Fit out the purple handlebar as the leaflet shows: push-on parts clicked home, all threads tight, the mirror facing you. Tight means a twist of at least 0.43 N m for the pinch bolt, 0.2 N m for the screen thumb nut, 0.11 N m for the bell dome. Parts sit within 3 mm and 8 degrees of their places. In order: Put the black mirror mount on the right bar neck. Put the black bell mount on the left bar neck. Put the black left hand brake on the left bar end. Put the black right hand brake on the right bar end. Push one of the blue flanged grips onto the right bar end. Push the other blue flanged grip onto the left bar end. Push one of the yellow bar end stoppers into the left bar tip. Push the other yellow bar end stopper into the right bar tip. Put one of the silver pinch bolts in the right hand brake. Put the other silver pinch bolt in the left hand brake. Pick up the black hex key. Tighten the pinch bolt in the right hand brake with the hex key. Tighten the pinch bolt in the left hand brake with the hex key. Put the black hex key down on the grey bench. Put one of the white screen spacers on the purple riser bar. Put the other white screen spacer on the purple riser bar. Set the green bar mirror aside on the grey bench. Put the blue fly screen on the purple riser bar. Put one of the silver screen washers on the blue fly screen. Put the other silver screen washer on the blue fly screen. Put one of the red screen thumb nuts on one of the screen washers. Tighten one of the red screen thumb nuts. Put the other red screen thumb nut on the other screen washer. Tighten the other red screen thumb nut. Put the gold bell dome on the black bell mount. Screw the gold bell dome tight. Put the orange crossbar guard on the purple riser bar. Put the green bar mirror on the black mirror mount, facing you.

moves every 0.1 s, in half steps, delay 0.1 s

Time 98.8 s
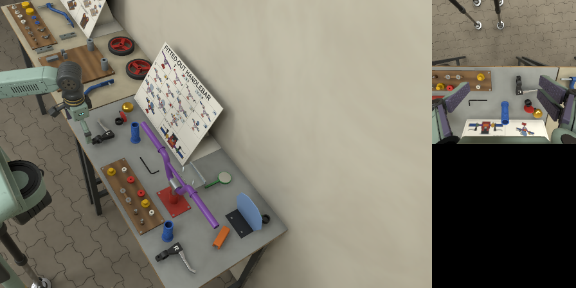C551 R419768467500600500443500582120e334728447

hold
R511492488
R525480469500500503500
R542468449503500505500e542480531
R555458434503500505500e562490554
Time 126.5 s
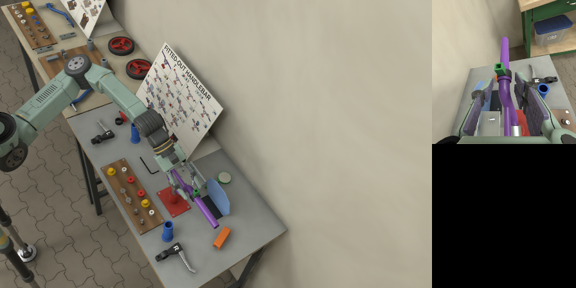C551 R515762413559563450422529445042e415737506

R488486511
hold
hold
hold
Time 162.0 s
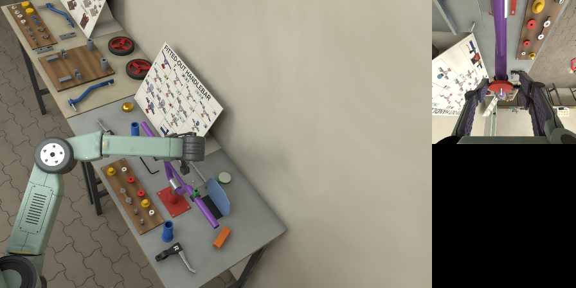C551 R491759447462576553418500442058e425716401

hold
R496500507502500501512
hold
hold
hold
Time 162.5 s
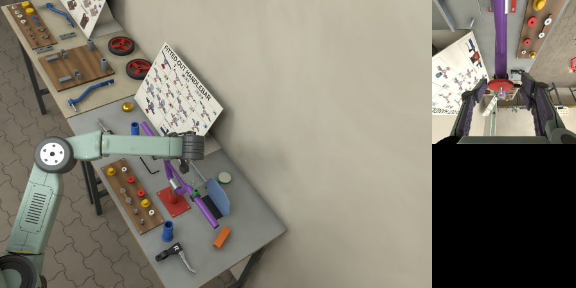C551 R490759448462575553419500442069e425716401

hold
hold
hold
R510478485501498498540
R515462474504492493500
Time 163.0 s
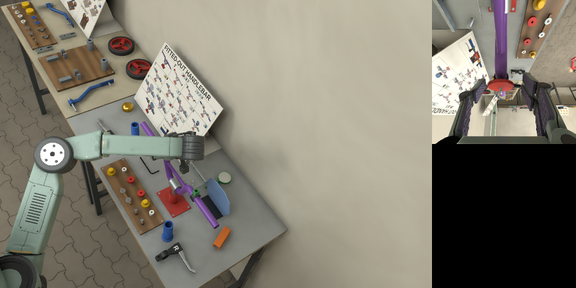C551 R491759448462575554418500442071e425716401

R483472493509472478500
R439494524510452464500e440506511
R415514542513438455500e420518518
R419522543514434457500
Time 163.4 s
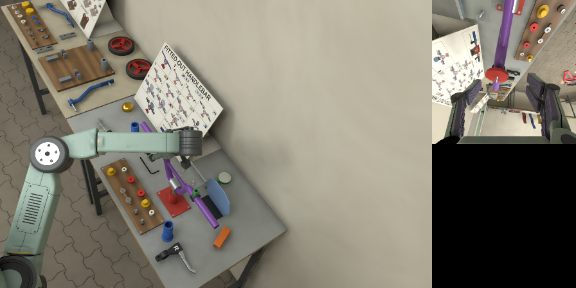C551 R486754447463578550432514428091e420715401

R426526542514430457500
R430526540516428458500
R433530540513426461500
R436530539513426461500
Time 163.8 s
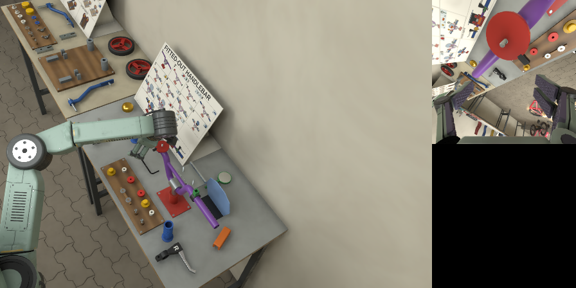C551 R470759456466585541484538409110e405719403

R436532539513422464500
R440530538513422467500
R443536540512420468500
R447538542511420470500
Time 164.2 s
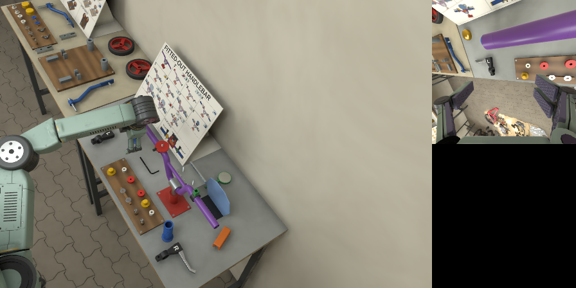C551 R457766464470590531546542422110e396724404

R449544543511418472500
R450546544513418474500
R453550547513418477500
R459554549510418480500e499542513
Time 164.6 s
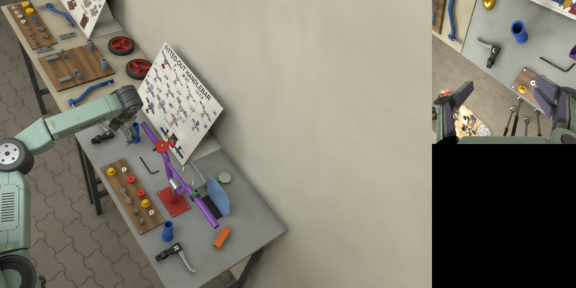C551 R447774472473594522585534460110e391731406

R464558550509418481500e510546516
R465560552509420484500
R462564555508422485500
R467566553508428488500
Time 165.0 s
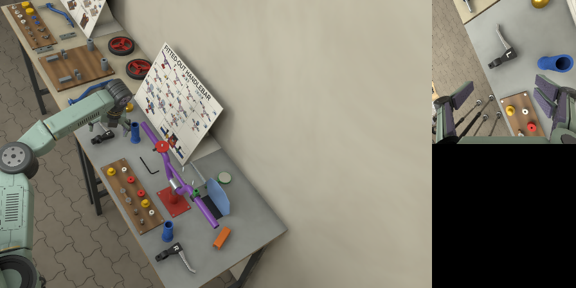C551 R437787484477597512594519527110e393740409

R473560540505448491500
R483544525504470495500
R488528514504484498500
R496516507503492500500
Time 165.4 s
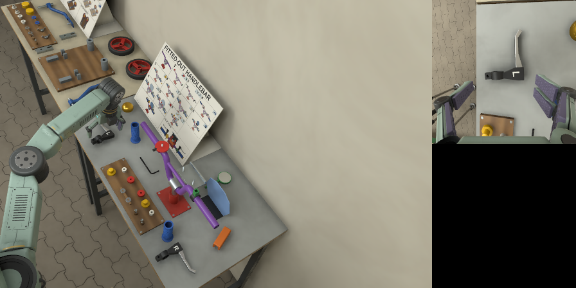C551 R431799493480598506577512562110e398748412

hold
hold
hold
hold
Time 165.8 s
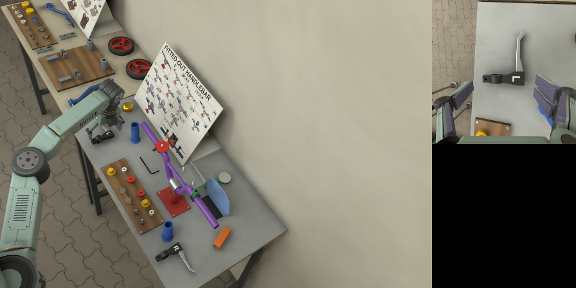C551 R431802494480598506575511565111e398749412

R500500500
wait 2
R497514500
R494528500
R493536499498500499500
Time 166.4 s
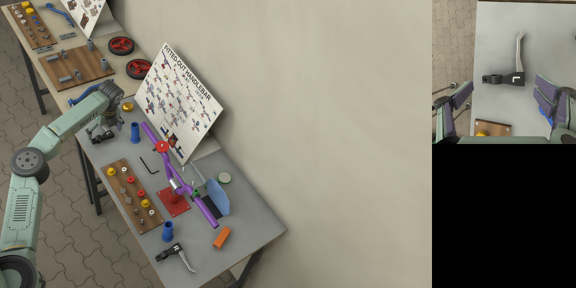C551 R430803494480598507575511565110e398749412

R494532500
R494524500
R496516502
R497508500
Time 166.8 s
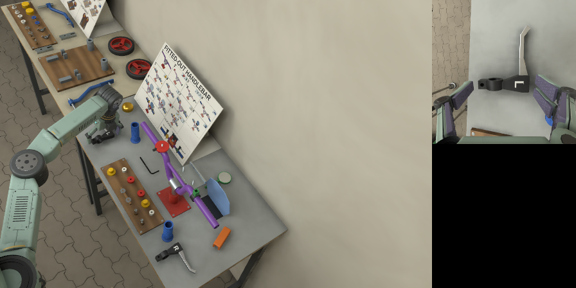C551 R429809494480598506575511565111e396752412

hold
hold
R500500500500500500460
R500500500500500500460
R500500500500500500460
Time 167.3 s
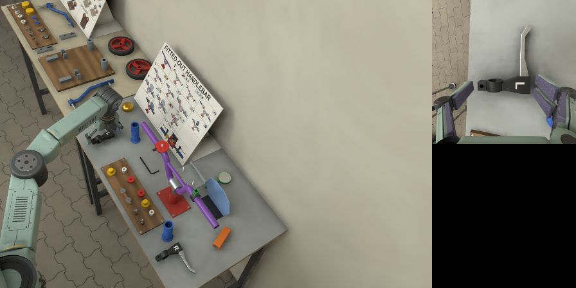C551 R429810494480598506575511565110e396753412

R500500500500500500460
R500500500500500500460
R500500500500500500490
R500500500500500500490
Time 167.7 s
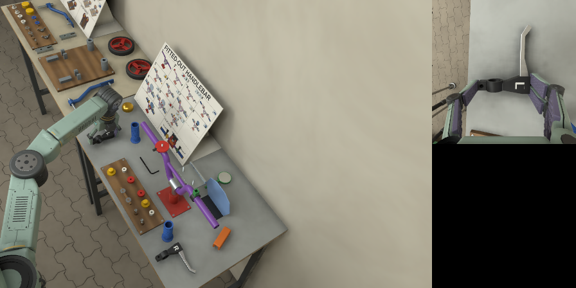C551 R429810494480598506575511565093e396753412

R500500500500500500490
hold
hold
R502474501
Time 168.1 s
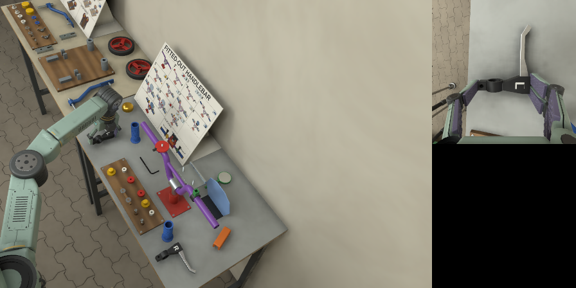C551 R429810494480598506575511565093e396753412

R506444500
R524418497501502498500
R543408493503504497500
R558402492505506497500
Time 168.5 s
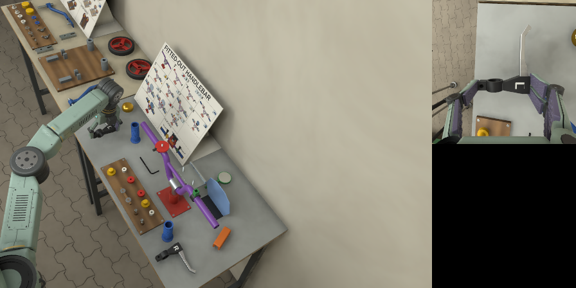C551 R432797494481598507576510564093e398748412

R563402492505506497500
R567406490505506497500
R572410491505508497500
R579414489505508497500
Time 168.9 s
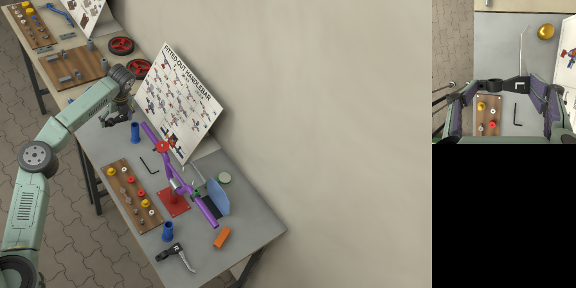C551 R446777492484598512579505561093e406738411

R583424488504506495500
R591436487505506497500
R590454483505504497500
R567486479
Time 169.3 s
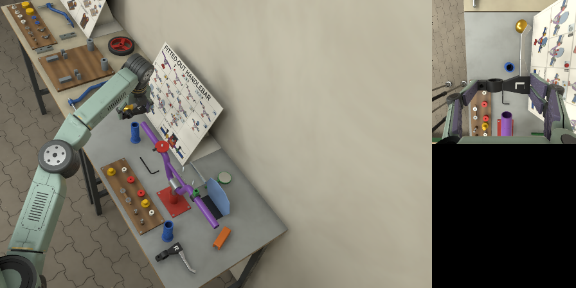C551 R464762489488598515582501557093e423731408

R535514478
R515520483
R506512490
R504506493
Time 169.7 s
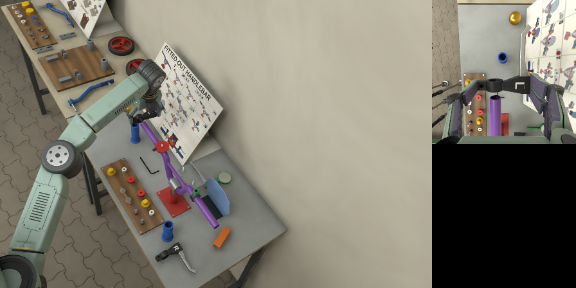C551 R471763485488598517582500557093e425730408

hold
R499500502500502500500
hold
hold
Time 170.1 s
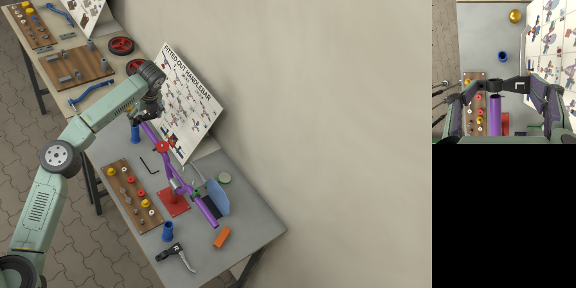C551 R472764485488598517583500556093e424731408

hold
hold
R501500496501498498500
R504498493504498495500
R507498492
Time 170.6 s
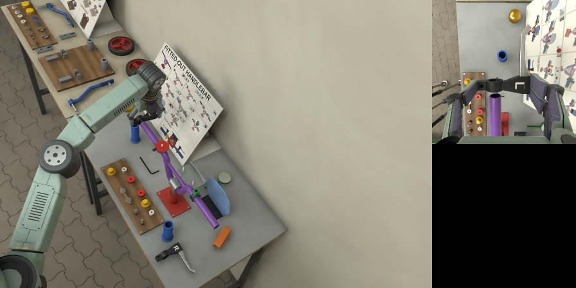C551 R472764484489598517582499557093e423731408

R509498489
R511500488
R508500488
R506500490
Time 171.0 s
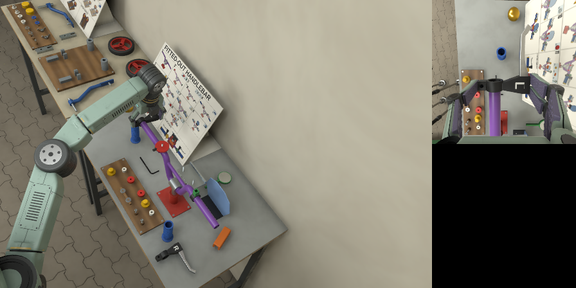C551 R474764482490598518582498557093e420730408

R505500491
hold
R501500498
hold
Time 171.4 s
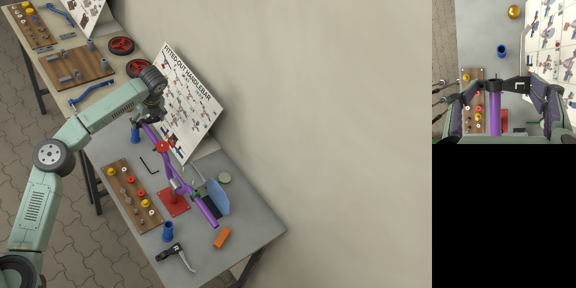C551 R475764480490598518582498557093e419730408

hold
R518500473
R535500448
R543500436
R541500438
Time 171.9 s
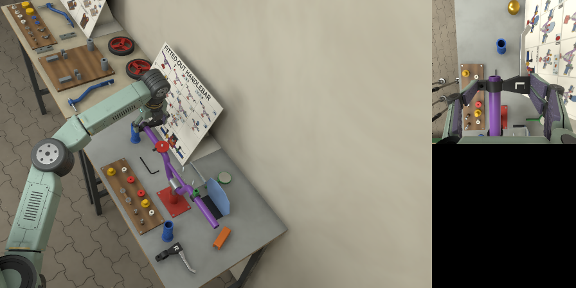C551 R478764475490598519582497557093e418730408

R541500438e506500502
R542500441e507504501
R530500457
R518500473
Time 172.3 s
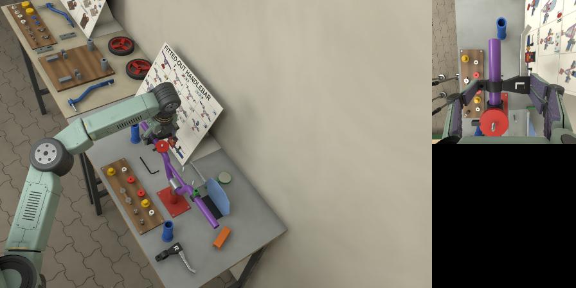C551 R487764462490598519582497557093e418729408

R510498482497498500500
R509498484496496499500
R512496481495494496500
R513496479495494496500
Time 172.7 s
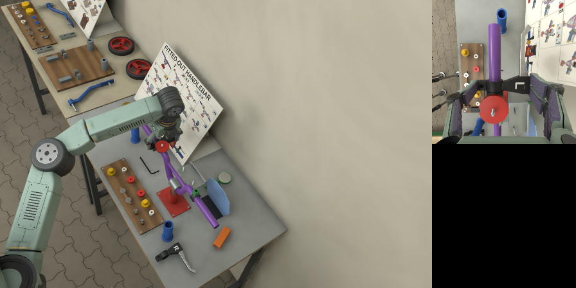C551 R490764459490598518582498558093e419729408

R513496479494494498500
hold
hold
hold
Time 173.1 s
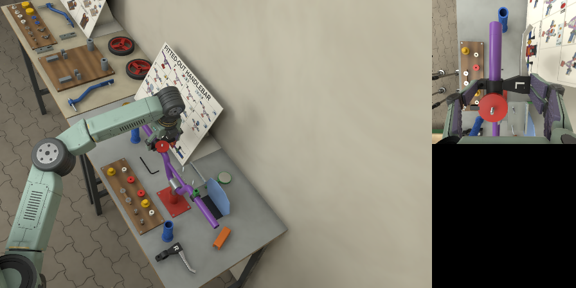C551 R490763459490598517580498559093e419729408

R502498494500504500500
R496500505505508504500
R495502506
hold
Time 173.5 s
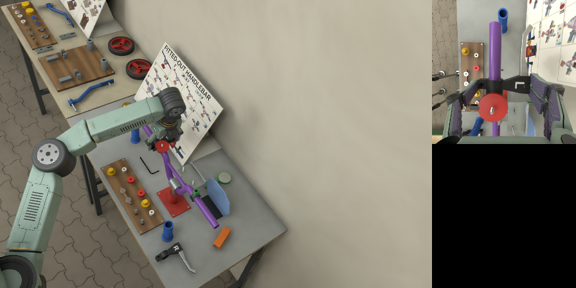C551 R490764458489598518581498559093e420729408

R497500503502508501500
hold
R496502505502508501511
hold
R497500503
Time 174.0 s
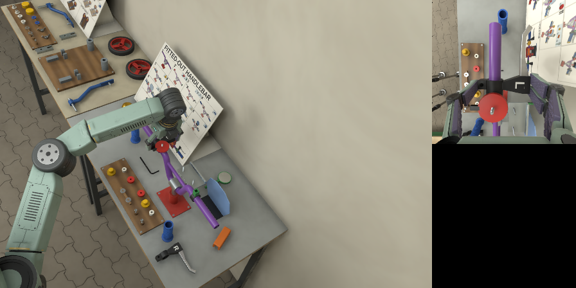C551 R490764459489598519581498558095e419729408

hold
hold
hold
R502474489501500498506
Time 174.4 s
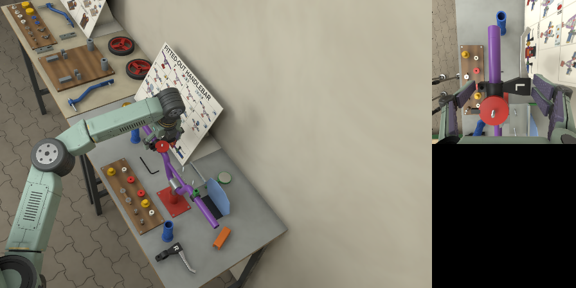C551 R489764459489597519583498556104e419729408

R504450471
R497452434501500498500
R491472399501500496500
R488486380501500496500
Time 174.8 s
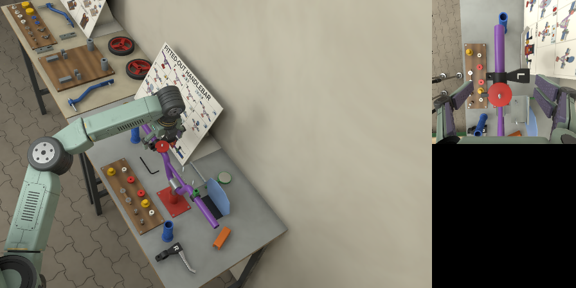C551 R490756452490597520583497556110e417725406

R489498373501500496500
R495518376498498496500
R500540382494498498500e479514506
R507562392490500499500
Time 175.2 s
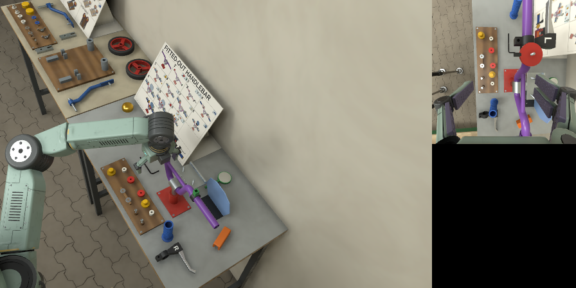C551 R488756426494597523582492556110e405722405

R518578401487500499500
R528588408485498502500
R535590408482500503500
R541588414480500504500
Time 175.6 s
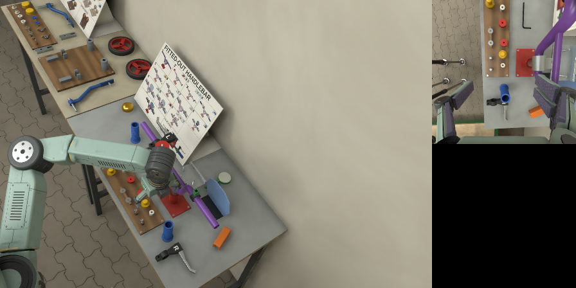C551 R491771405494599516582496557110e407727407

R547586416480500504500
R547584419480500504500e566550513
R545582425483498504500e563554510
R532568446487498502500
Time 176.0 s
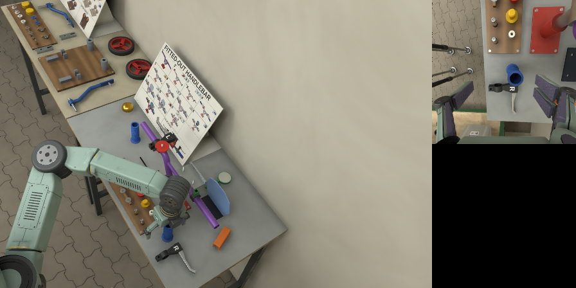C551 R500789387490599503582506557110e420736410

R518552468
R506530487496500499500
R502516494
R501506498
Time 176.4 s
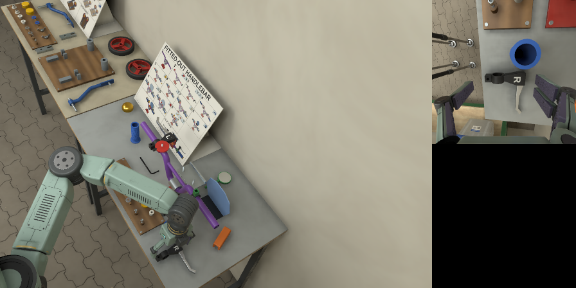C551 R505801378489599497581511557110e427743411

hold
R500500500
hold
hold
R498514499
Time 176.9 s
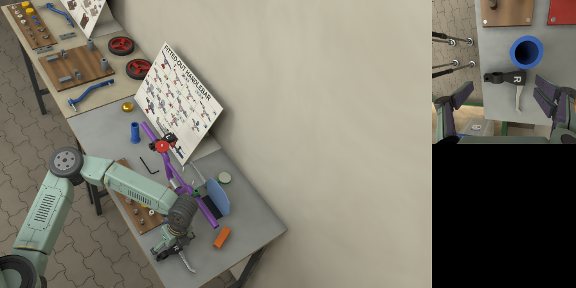C551 R505802378489599496581511557110e426743411

R497528500
R497536500
R500532500
R500524500
